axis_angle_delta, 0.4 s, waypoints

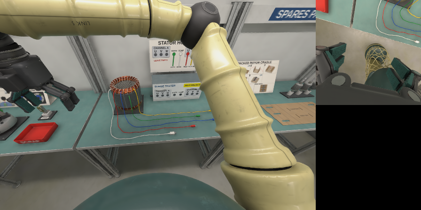R 400 314 391, 0 0 -100, 0 -100 0, 112. Camera 133 -5 629, 73 -4 -68, -6 -100 0

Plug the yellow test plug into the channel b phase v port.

position: 0.9 -2.3 -0.5; rotation: -0.01 -0.01 -1.00 2.0; gripper: 7.2
